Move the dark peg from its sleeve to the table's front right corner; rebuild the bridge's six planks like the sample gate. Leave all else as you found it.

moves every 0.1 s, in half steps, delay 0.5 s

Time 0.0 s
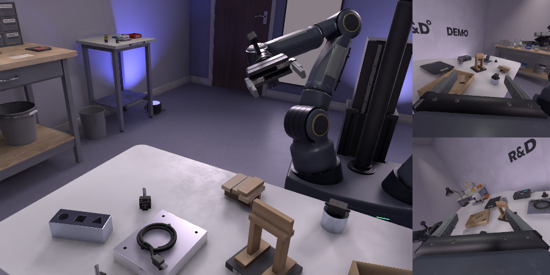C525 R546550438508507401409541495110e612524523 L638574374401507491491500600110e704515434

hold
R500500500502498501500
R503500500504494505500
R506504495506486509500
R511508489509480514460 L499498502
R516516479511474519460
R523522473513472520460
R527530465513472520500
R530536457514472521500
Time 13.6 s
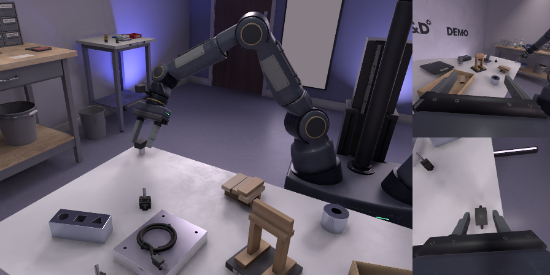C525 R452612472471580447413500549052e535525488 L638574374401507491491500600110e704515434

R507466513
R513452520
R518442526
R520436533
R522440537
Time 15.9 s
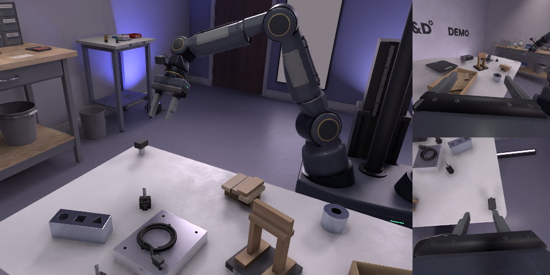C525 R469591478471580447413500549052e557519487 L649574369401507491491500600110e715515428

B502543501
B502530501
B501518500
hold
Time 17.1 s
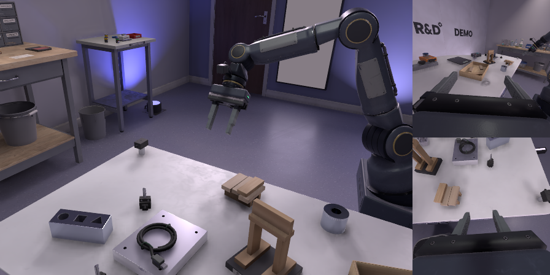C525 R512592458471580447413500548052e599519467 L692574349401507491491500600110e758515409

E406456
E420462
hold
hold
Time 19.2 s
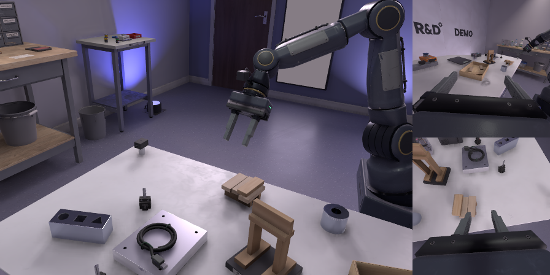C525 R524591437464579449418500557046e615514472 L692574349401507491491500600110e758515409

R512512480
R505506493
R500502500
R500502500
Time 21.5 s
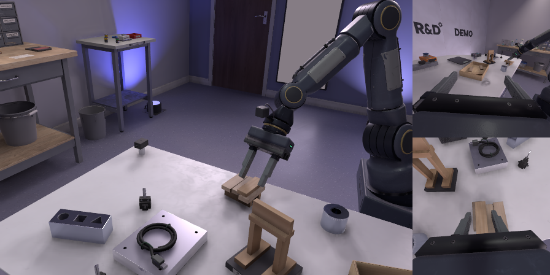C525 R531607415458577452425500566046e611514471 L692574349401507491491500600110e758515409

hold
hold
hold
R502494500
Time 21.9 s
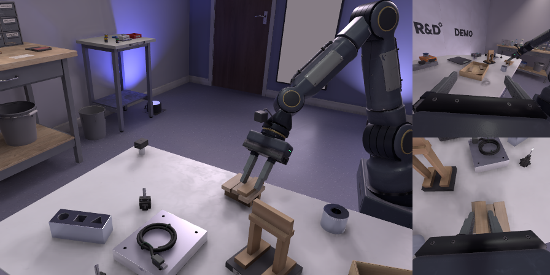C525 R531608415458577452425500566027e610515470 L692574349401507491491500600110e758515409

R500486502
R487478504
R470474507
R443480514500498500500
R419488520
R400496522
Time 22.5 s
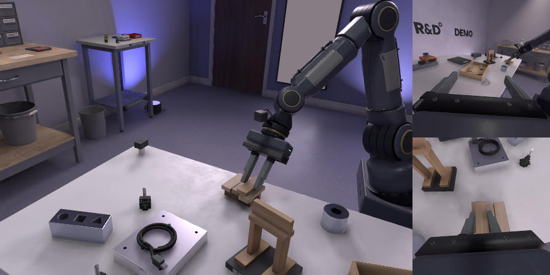C525 R531608415458577452425500566027e610515470 L692574349401507491491500600110e758515409

R398504524
R394508523500498502500
R396512524
R402520525
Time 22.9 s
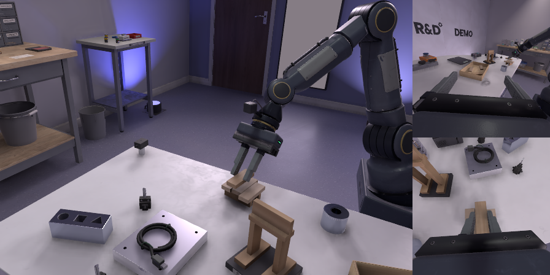C525 R522603417459578452424500565027e609515469 L692574349401507491491500600110e758515409

R409528522
R432532516500498502500
R455532512
R479520506
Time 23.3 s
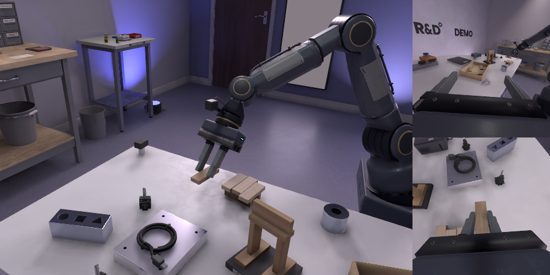C525 R499605421460578452423500564027e594522462 L692574349401507491491500600110e758515409

R493508503
hold
R504500501
hold
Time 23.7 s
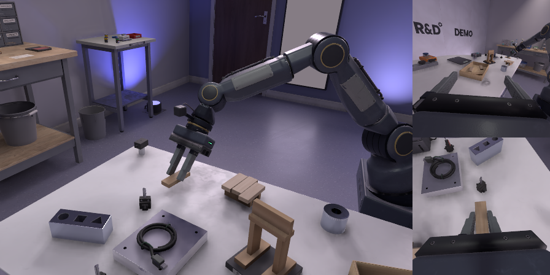C525 R482611425460578451423500563027e578533458 L692574349401507491491500600110e758515409

R502498500
hold
hold
R504502503
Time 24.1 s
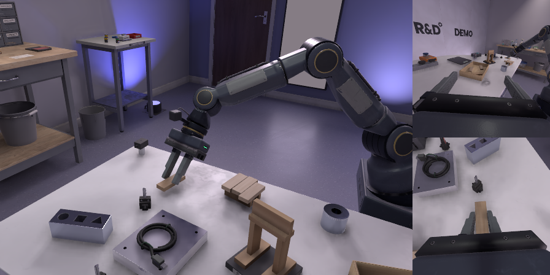C525 R480614425460577451423500563027e575537458 L692574349401507491491500600110e758515409

R504506503
R502512500498500500500
R502516500
R504514503
R504510503500500500500
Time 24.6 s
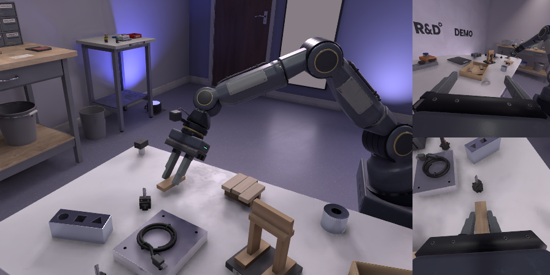C525 R480614425460577451423500563027e575537458 L692574349401507491491500600110e758515409

R502506500
hold
R502502500
hold
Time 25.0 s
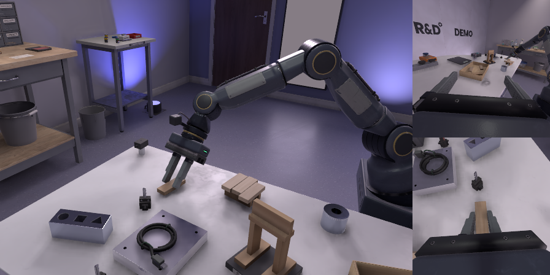C525 R480617425460577451423500563027e574538458 L692574349401507491491500600110e758515409

hold
R502502500500500500518
hold
hold
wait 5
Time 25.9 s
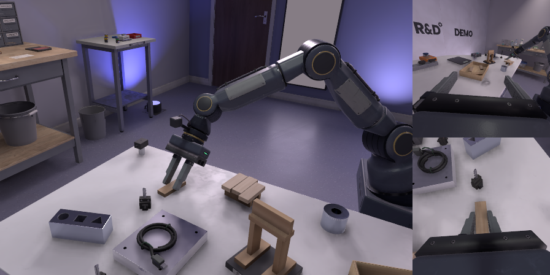C525 R480618425460577451423500563027e574538458 L692574349401507491491500600110e758515409

R503490505
R507484507
R510472512502498500500
R514466513508494499500
R515464509516486501500
R515468505522480502540
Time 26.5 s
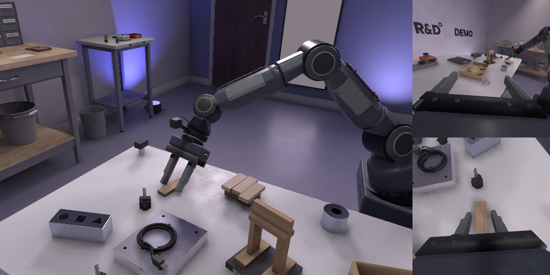C525 R480619425460577451423500563045e574538458 L692574349401507491491500600110e758515409

R520472502526476503540
R524474500528474503540
R529476497530474503540
R533480496530474503540
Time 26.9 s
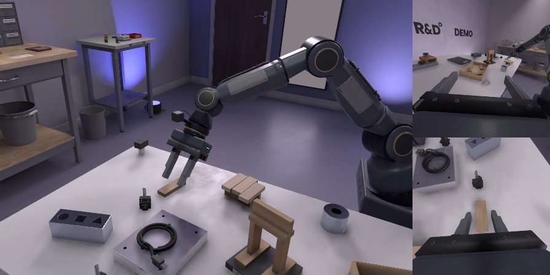C525 R482614427461579452421499562045e576536458 L692574349401507491491500600110e758515409

R538482495530474503534
R540482495530476501500
R544484494530476501500
R546486492528474503500e528478501
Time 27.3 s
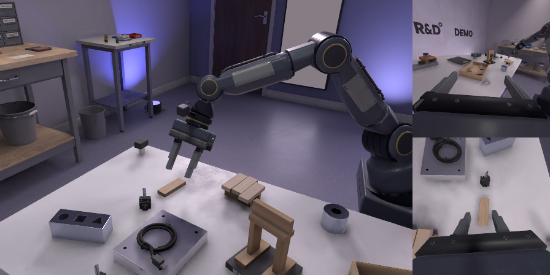C525 R486608428466586461412487547056e579533456 L692574349401507491491500600110e758515409

R550488491530474503500
R550490491530474501500
R551492489530474501500
R550492491530474503500
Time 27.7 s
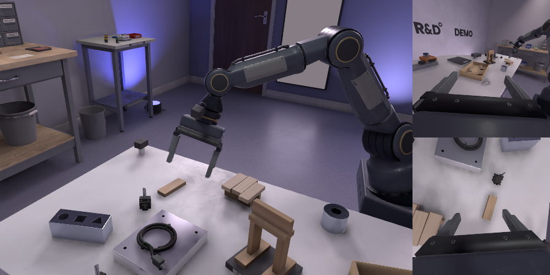C525 R493604426470592475406477525104e585528453 L692574349401507491491500600110e758515409

R550492491530474503500
R550494493530474501500
R550496491530474501500
R546496492528476503500
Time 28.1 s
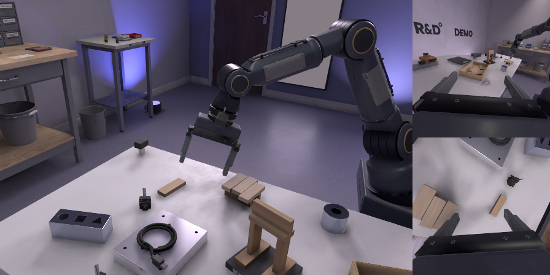C525 R503602424472595490404472501104e591524453 L692574349401507491491500600110e758515409

R544498492530474503500
R542498493530476501500
R538498493530474501500
R533498496528474503500
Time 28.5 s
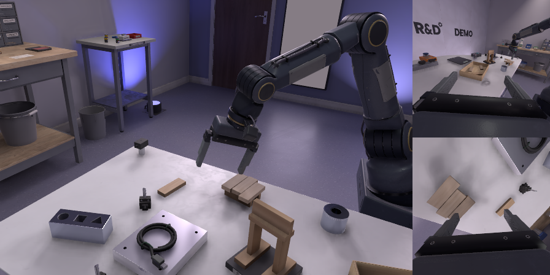C525 R513601422470595506407472476104e597520453 L692574349401507491491500600110e758515409

R529500497528474503500
R525500496530476503500
R519502497530476501500
R512502500528476501500
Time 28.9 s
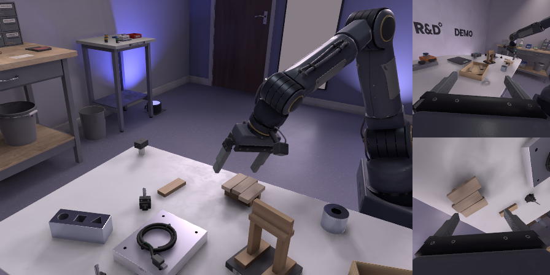C525 R523601420465592520414478453104e601518453 L692574349401507491491500600110e758515409

R508504503522480502500
R503506505516486503500
R499506504510492502500
R500504502
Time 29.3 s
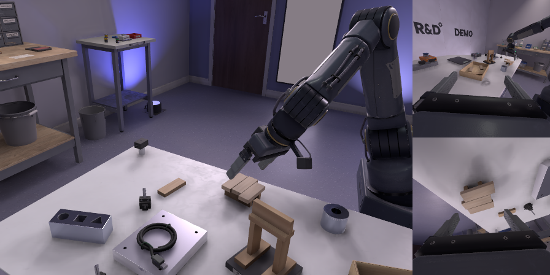C525 R529601419458585532426488434104e602517452 L692574349401507491491500600110e758515409

hold
R502500502
hold
R500500502
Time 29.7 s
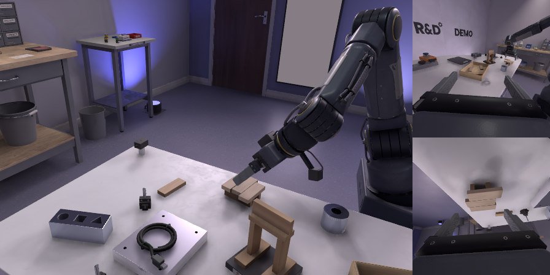C525 R530602419451578539436499423104e602518449 L692574349401507491491500600110e758515409

hold
hold
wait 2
R499504504
R499512504
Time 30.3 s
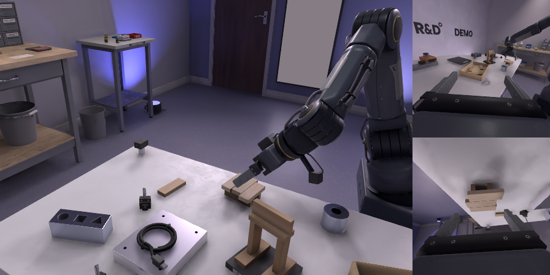C525 R530603419451577540437500422104e602518448 L692574349401507491491500600110e758515409

R495522505
R493528507
R493528507500502500500
R495524507500502500469
R497514506
R499508504
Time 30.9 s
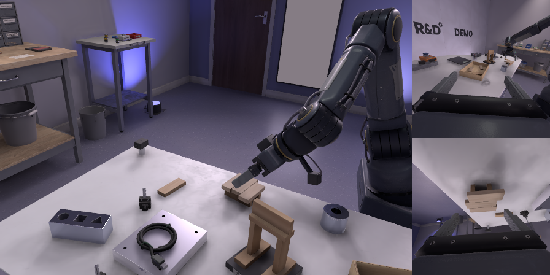C525 R530605420451577540437500422104e601519447 L692574349401507491491500600110e758515409

R500502502
hold
hold
hold
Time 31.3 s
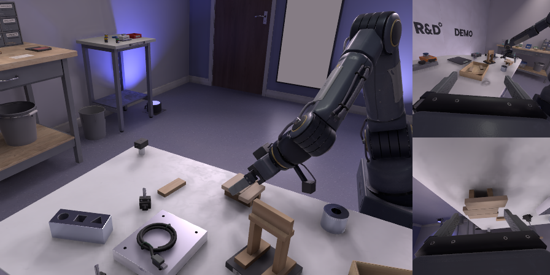C525 R528610421451577541436500423104e600520444 L692574349401507491491500600110e758515409

hold
hold
R502492500
R500486502
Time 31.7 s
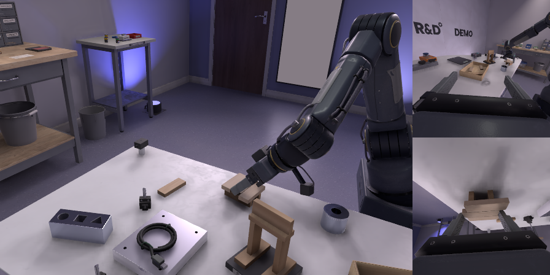C525 R528611421451577541436500423079e600520444 L692574349401507491491500600110e758515409

R492474501
R478464500
R451464499
R425472497
R407490495
R399508496
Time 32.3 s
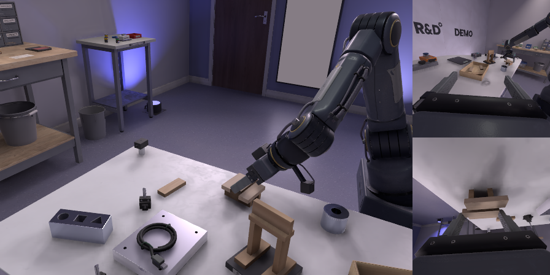C525 R528609421451577541437500423079e600520444 L692574349401507491491500600110e758515409

R401524496
R411534496498498502500
R434540496
R458538498
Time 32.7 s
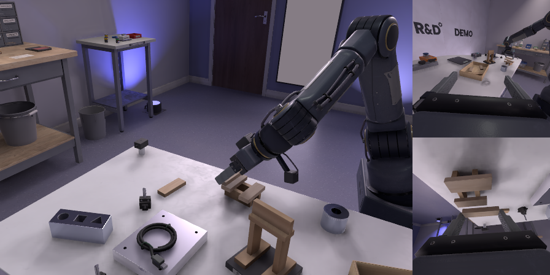C525 R516603420452577541436501423079e598521443 L692574349401507491491500600110e758515409

R482526499
R494512499
R500502502500500500500
R502502502
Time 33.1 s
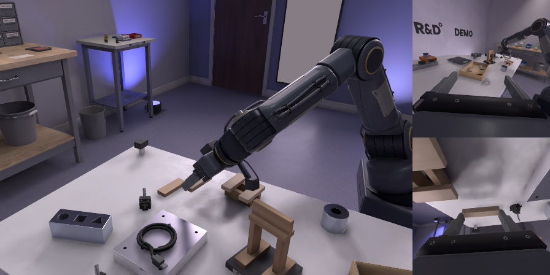C525 R496609419452578540436500423079e587531433 L692574349401507491491500600110e758515410

hold
hold
hold
R502500500
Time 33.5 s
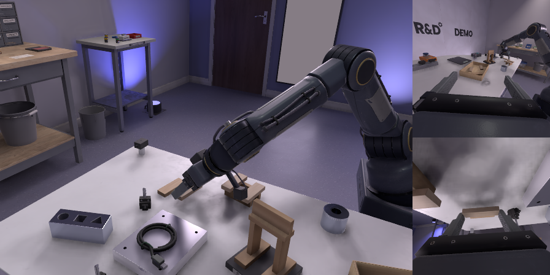C525 R491614418451577540437500422079e583537431 L692574349401507491491500600110e758515410

R502504500
R504510501
R504514501
R502514500e494506501
R502510502
R502506502
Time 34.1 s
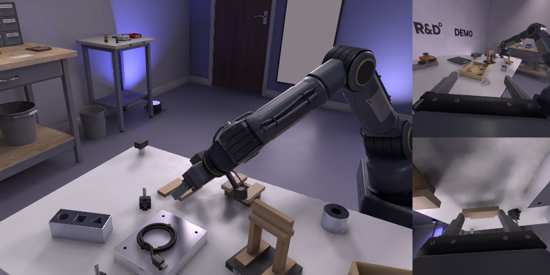C525 R492614418451578540437500423079e582537430 L692574349401507491491500600110e758515410

hold
R502500500502500500500
hold
hold
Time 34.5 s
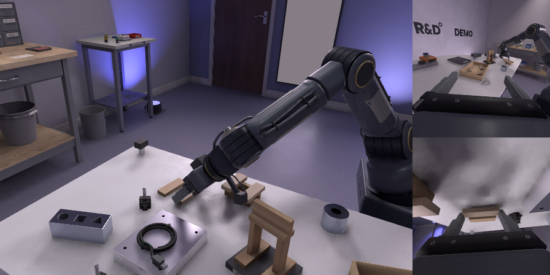C525 R492617418451578540437500422079e582538430 L692574349401507491491500600110e758515410

R502500502500500500518
hold
hold
hold
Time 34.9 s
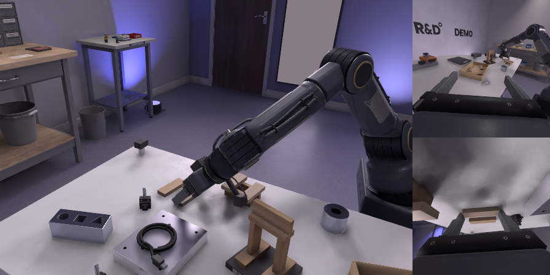C525 R492618418451577540437501423079e581538430 L692574349401507491491500600110e758515410

hold
R500496500
hold
hold
hold
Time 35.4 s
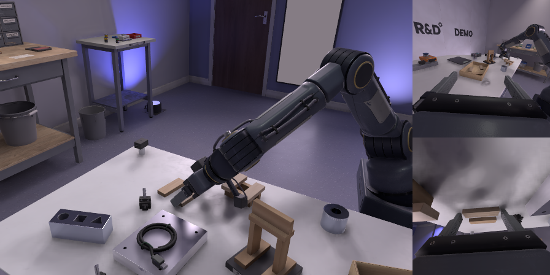C525 R492618418451577541437501423097e581538430 L692574349401507491491500600110e758515410

R504492499
R509484498498500500500
R511474494496502499500
R514468492494506501500
R513468494486510499500
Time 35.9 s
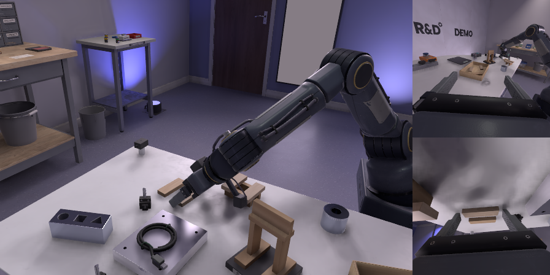C525 R492618418451577541437501423097e581538430 L692574349401507491491500600110e758515410

R513468498480516498460
R512472502474522497460
R514478503472524497460
R517478505470524497500
